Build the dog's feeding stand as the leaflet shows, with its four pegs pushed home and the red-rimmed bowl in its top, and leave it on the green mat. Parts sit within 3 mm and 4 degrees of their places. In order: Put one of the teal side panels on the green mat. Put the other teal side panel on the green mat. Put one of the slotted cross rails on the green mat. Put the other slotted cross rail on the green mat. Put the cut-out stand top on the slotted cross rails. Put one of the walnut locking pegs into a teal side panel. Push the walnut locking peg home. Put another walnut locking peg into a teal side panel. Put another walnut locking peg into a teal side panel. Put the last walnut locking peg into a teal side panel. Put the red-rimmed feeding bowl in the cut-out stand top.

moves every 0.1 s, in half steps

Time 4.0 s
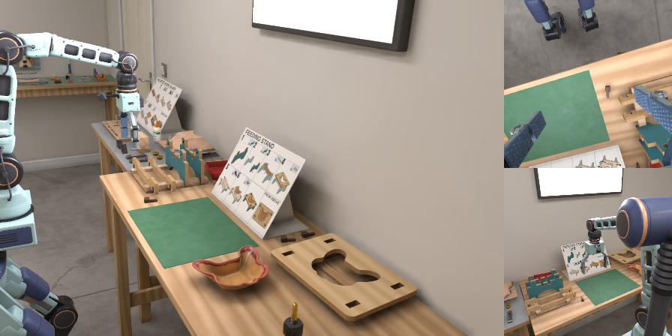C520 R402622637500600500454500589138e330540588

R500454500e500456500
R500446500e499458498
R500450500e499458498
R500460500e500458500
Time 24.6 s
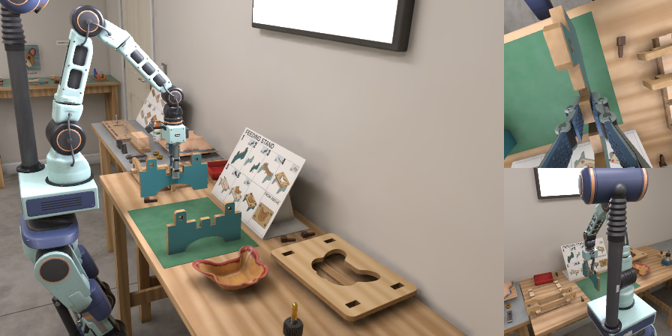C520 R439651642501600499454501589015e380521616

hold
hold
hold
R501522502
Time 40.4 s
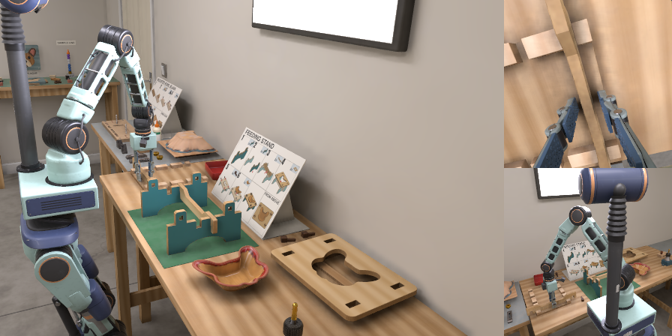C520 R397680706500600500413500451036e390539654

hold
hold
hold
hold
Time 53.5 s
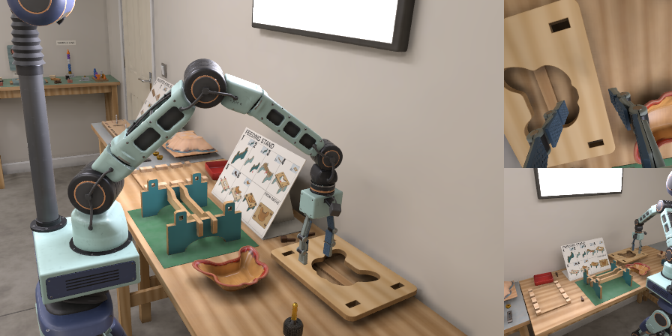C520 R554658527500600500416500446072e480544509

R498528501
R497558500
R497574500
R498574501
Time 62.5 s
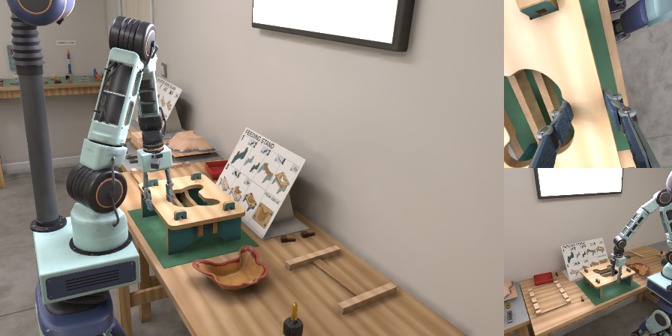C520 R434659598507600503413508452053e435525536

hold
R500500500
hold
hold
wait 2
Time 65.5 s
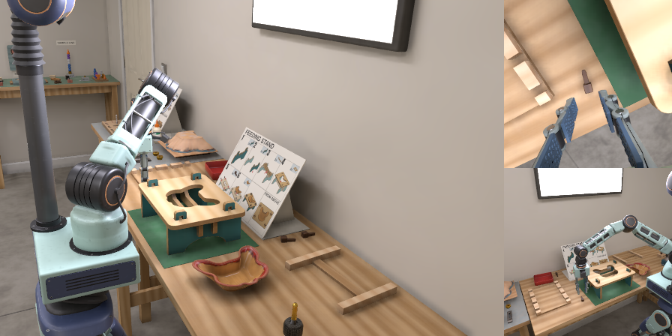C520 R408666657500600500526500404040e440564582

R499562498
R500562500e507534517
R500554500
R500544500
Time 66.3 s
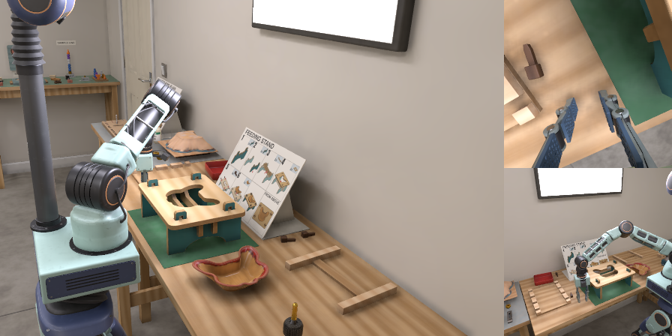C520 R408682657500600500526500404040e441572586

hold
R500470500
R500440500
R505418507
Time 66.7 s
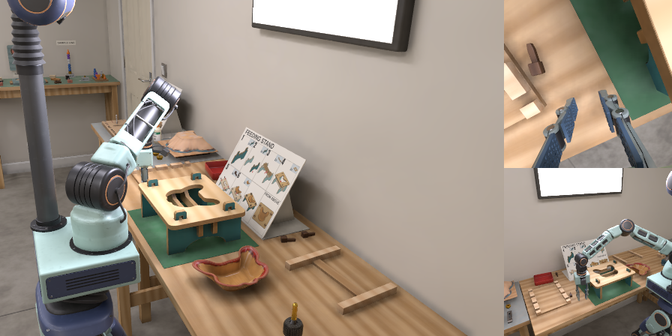C520 R408678657500600500526500404040e441569584

R513414518498500501484
R529434541498502501500
R546462561500504500500
R554494572
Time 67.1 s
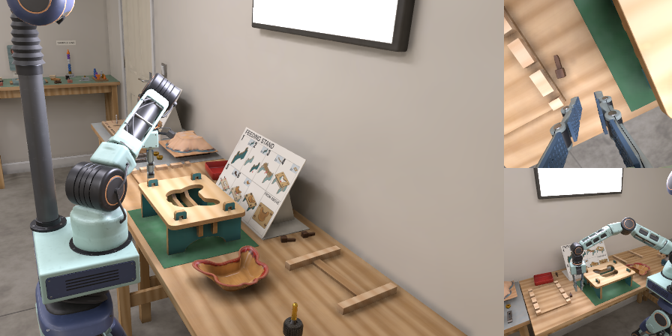C520 R414662665500600500525500403024e440569584

R552512573500504500500
R542518559
R533516546
R517510524
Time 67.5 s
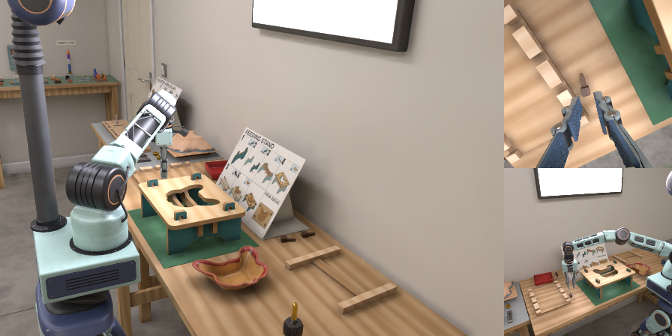C520 R422664677499600499523500403024e435584592

hold
hold
hold
R503520500500502500500
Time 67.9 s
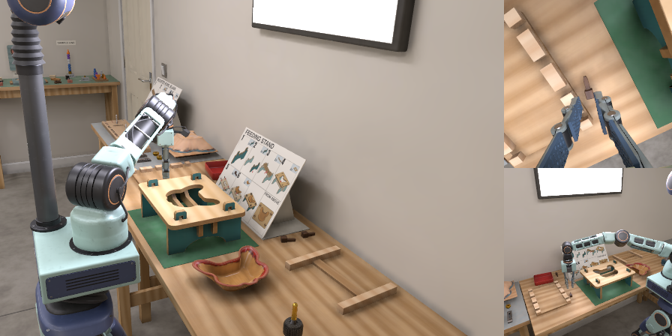C520 R424665679500600500523500403024e434585592

R503538500
R502544499
R500540500
R500538500
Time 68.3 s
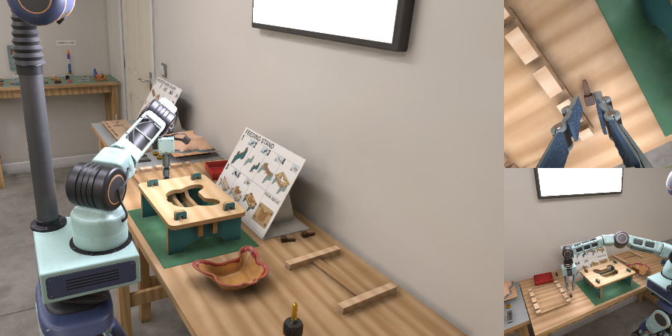C520 R424673679499600500522500403024e435589593

R498540501
R500538500
R500534500
R500520500
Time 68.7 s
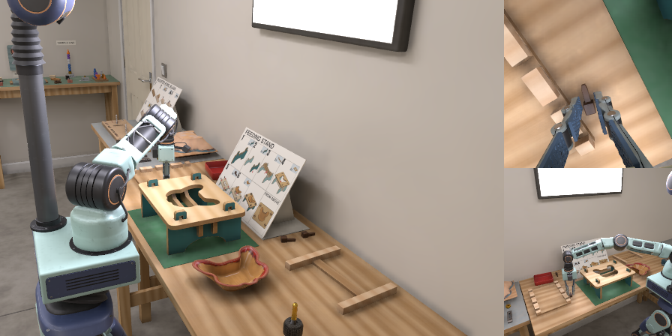C520 R424682679499600500522500403024e435593594

R500506500
hold
hold
R500500500500500500476
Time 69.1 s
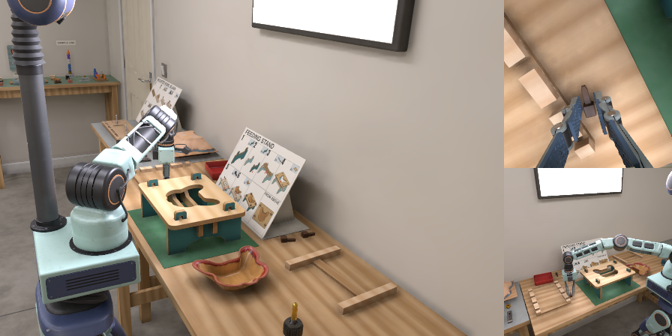C520 R424682679499600500523500403024e435593594

hold
hold
hold
hold
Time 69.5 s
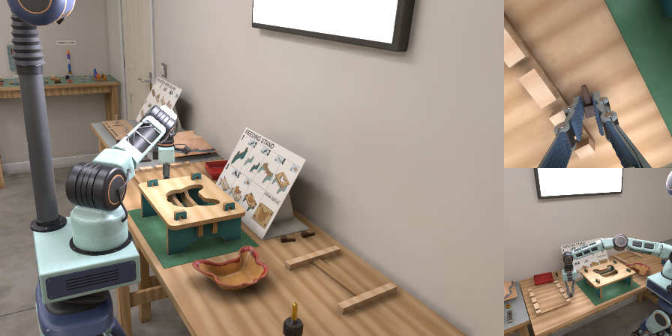C520 R424682679499600500523500403017e435593594

hold
R500466500
R500428500
R501400494500504500500
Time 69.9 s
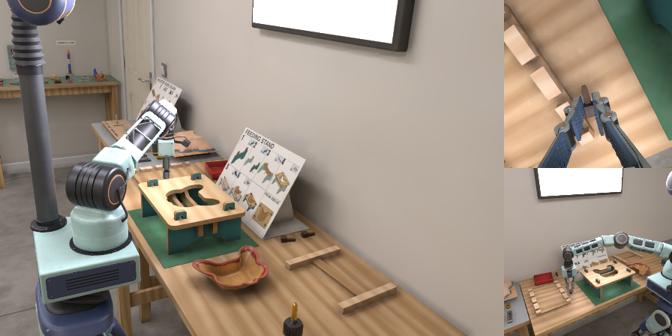C520 R424675679499600500523500403017e435589593

R498396487500512500500
R492406464500534500500e522420469
R487420440498558501500
R484444423498572501500
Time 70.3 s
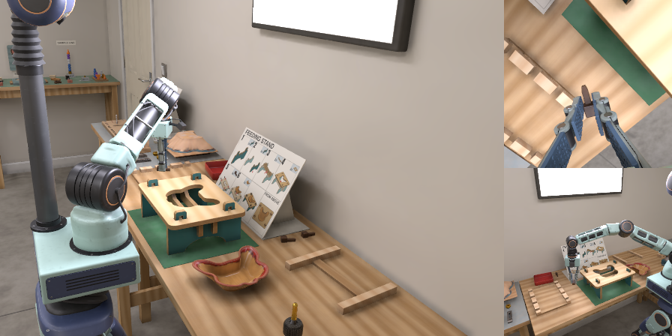C520 R422653670500600501491501400017e439571586

R482462417498578501500
R480474413498582501500
R483476414497582502500
R483478414497582502500
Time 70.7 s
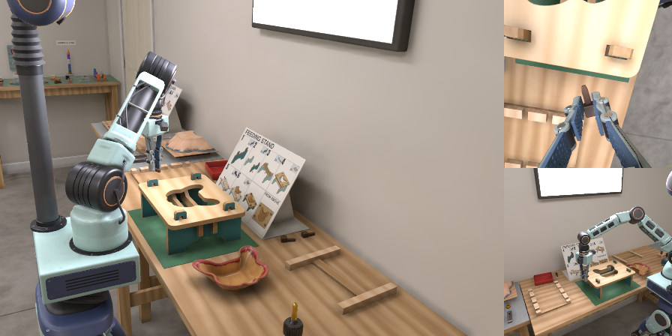C520 R419647651500600501436501424017e441550571

R483488421498578501500
R487514443498556501500
R491538467498534501500
R497532490498514501500
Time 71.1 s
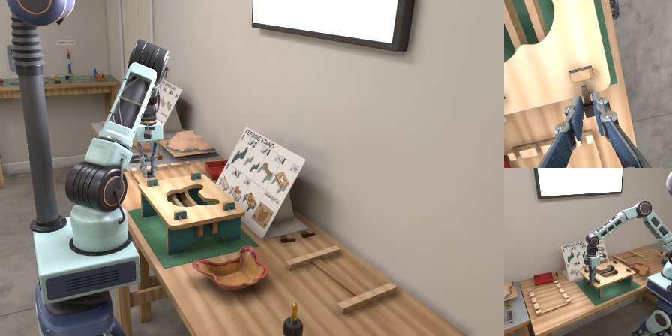C520 R416651640500600501412500452017e437541564

R499512498
hold
hold
R505504494
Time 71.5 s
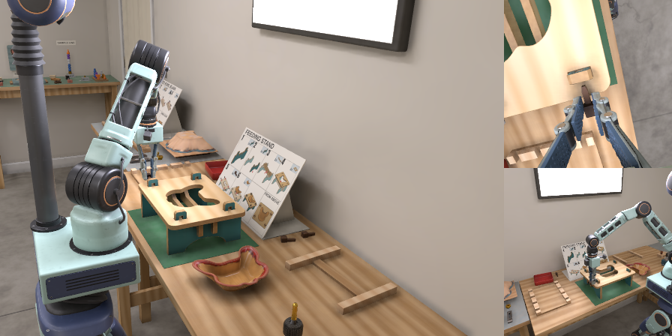C520 R416652640500600501412500452017e437542564

R508508487501500502500
R508506484
R507502485
R508500484
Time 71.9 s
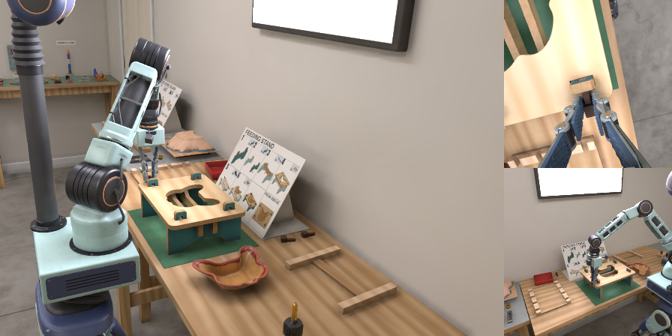C520 R418653637499600501412500452017e438540562

R510500483
R506500488
hold
hold
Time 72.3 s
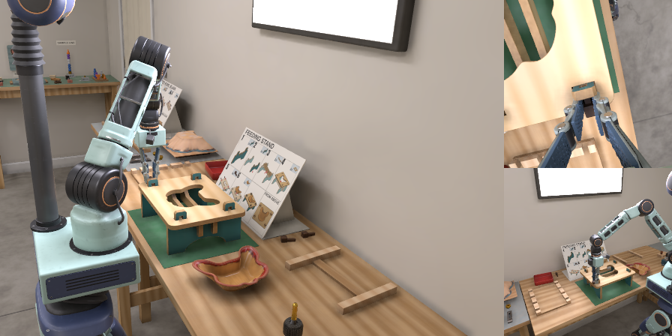C520 R419653635499600501412500452017e439539560

R500500500500500500521
hold
hold
hold
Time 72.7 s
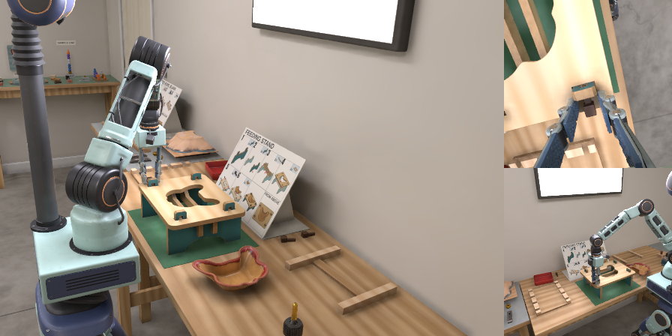C520 R419653635499600501412500452038e439539560

hold
hold
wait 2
R490502517499500498500
R483502534
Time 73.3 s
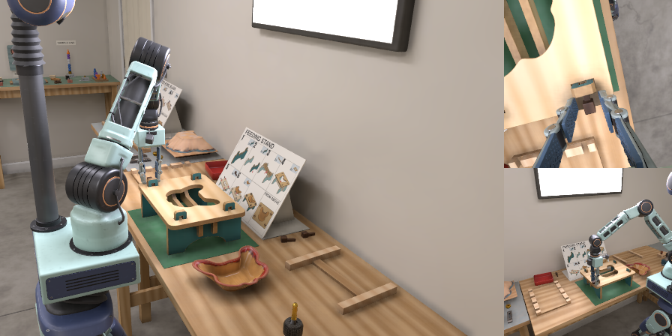C520 R418653637499600501412500452038e439540561

R477504543499500498500
R481504538499500498500
R486502522
hold
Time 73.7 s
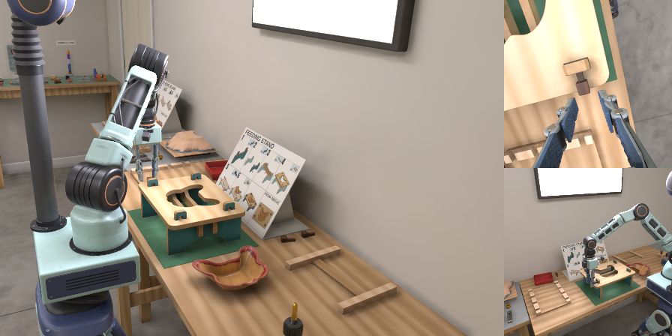C520 R414654643500600500412500452038e436545567

R500500500500500500500
R502500499500500500462
hold
R500500500
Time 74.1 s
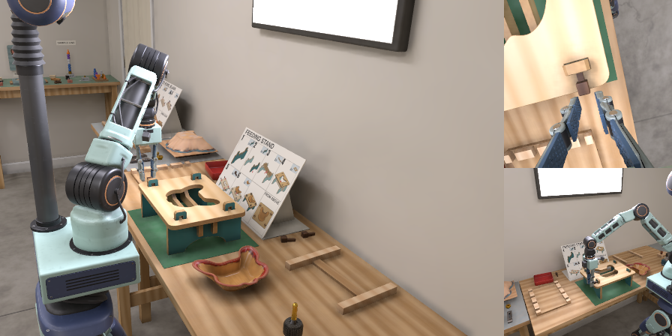C520 R414654643500600500412500452021e436545567

hold
hold
hold
R502500499
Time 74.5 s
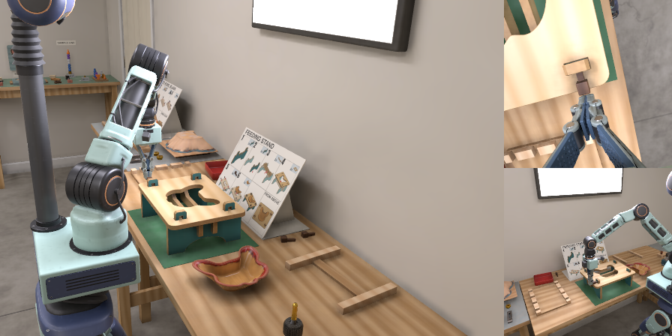C520 R414654643500600500412500452000e436545568

R506500488
R510500480
R512498479
R508500484
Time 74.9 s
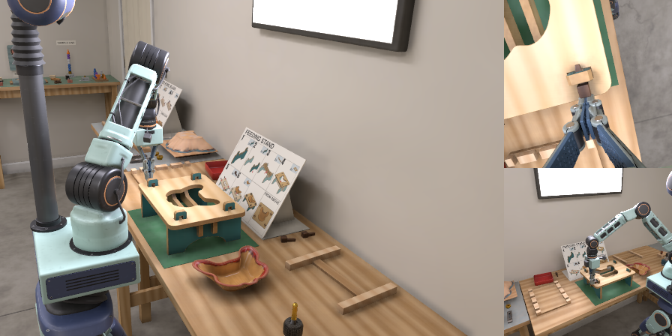C520 R416654640500600500412500452000e437543565

R506500491
R502500496
hold
hold
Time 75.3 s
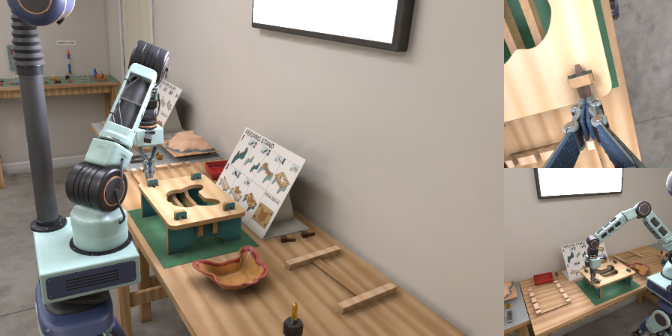C520 R417654639500600500412500452000e437542564

R500498503
R497494507
hold
hold
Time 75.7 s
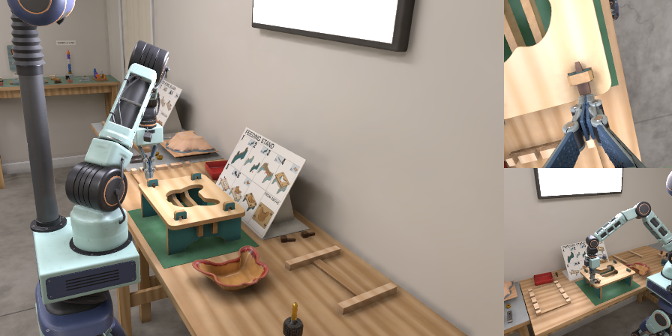C520 R416653640500600500412500452000e437542564

hold
R506466498500502500500
R517432493500506500530
R542424480503514500500
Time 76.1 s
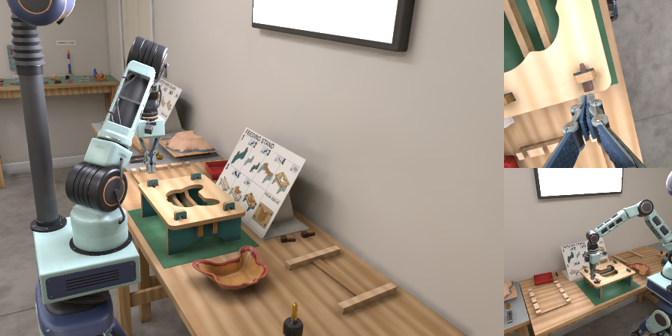C520 R419644639500600500411500455003e437539561

R568440468503524500500
R590458461502532503500
R595474457502534503500
R601480455502534503500
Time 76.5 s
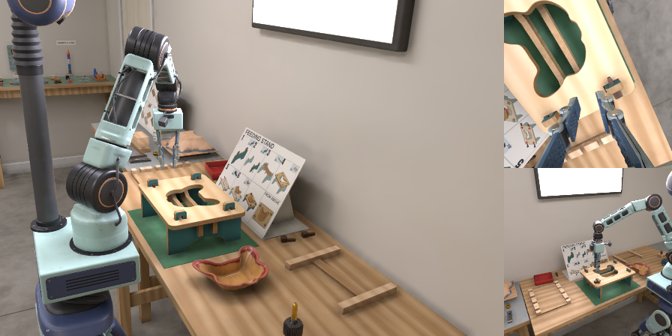C520 R438635630499600503403500477030e440532548

R599480456501534502500
R599480456501534502500
R596482456502534503500
R600480454502536503500
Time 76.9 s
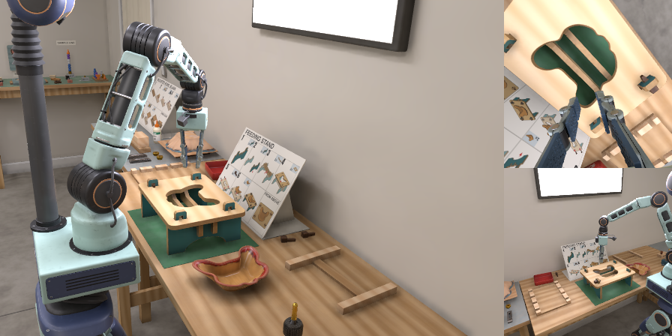C520 R460631621497600506400497502030e443528539

R598480455501534504500
R599480456500534503500
R600482458501534502500
R600480458502534503500
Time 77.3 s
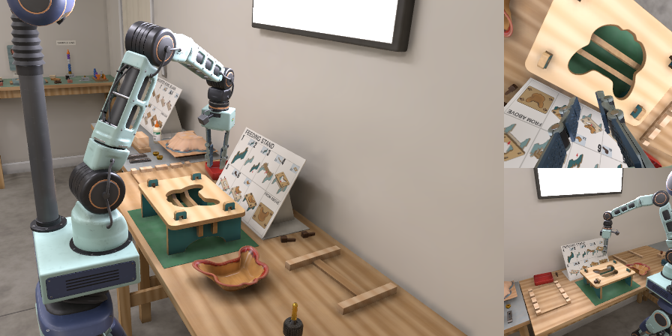C520 R481627612496600508404494528030e446527533

R600480458501534504500
R601480460501534504500
R600480461502534503500
R603480461502536503500
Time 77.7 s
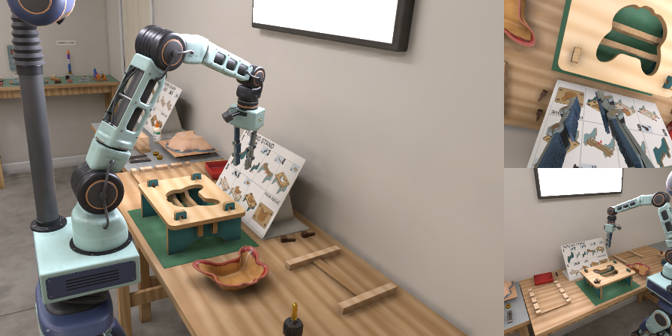C520 R503622603495599510415490551030e452529530

R602480464501536504500
R603480468501534504500
R604480470501534504500
R605482474502534506500
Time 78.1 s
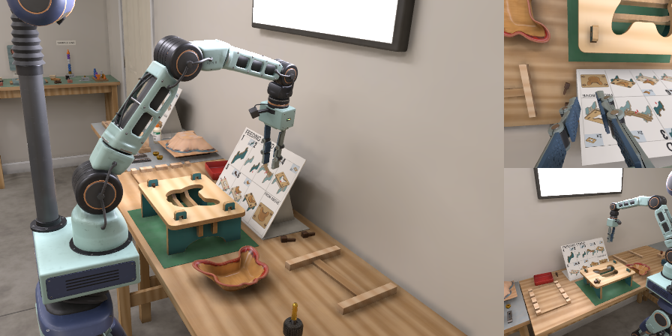C520 R526618596494599512432487572030e462534531

R608482482502534506500
R607484495501532504500
R602490508501530504500
R590522519501526504500
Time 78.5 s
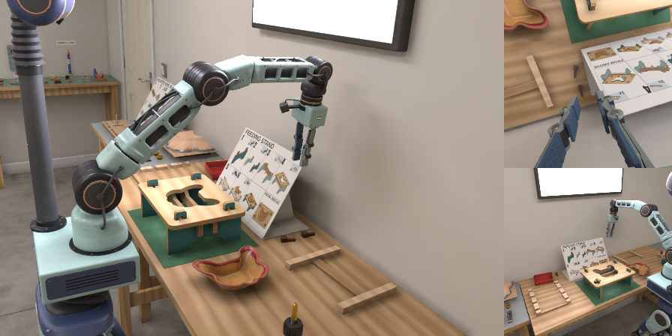C520 R548615596492599515451483585030e478550537

R571560523501520502500
R544588520500512500500
R520602510502506499500
R506608505
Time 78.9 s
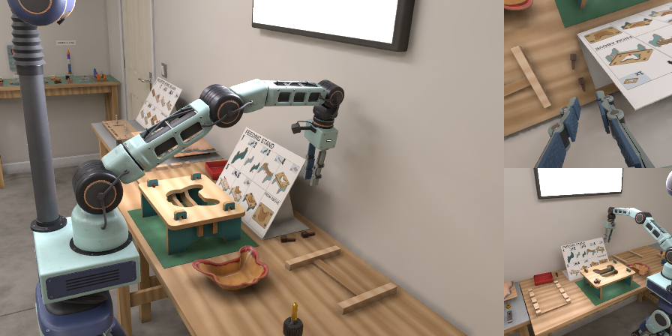C520 R556634599492598516458482589030e487564542

R501610502
R501608502
R500606500
R499590498e516524498
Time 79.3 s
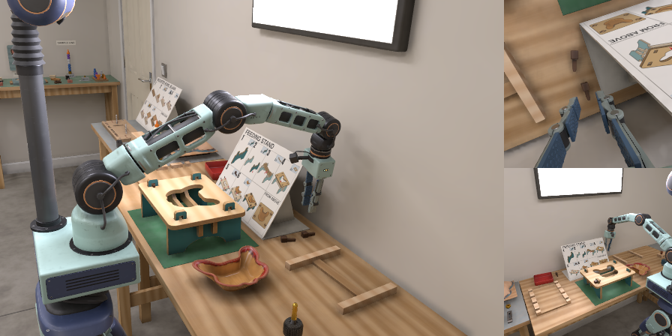C520 R556658599492598516458482589030e489568542

R500568500e513522498
R500536500e507512500
R498512501e503502500
hold
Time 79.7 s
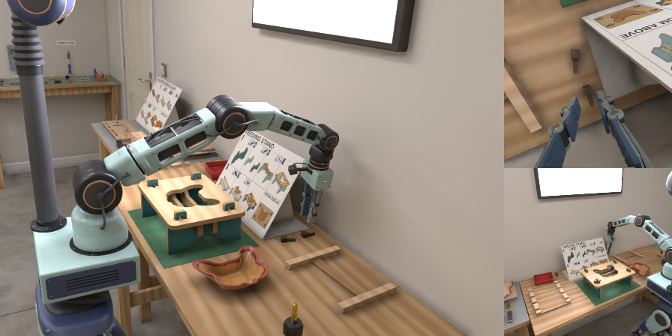C520 R556664599492598516458482589030e491571541

hold
R498522504
R496546505
R493562507498500501500
